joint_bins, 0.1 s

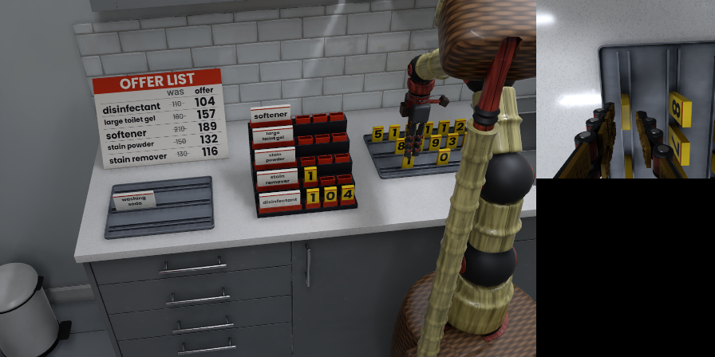R joints 21 7 26 91 0 56 -91, 550 -198 91, 1 0 -100, 94 -35 1, 26. Torso joints 150. Base. Camera -540 814 1142, 70 -33 -63, -45 -89 -3

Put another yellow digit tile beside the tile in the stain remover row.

128 129 130 129 128 125 128 50 128 128 128 128
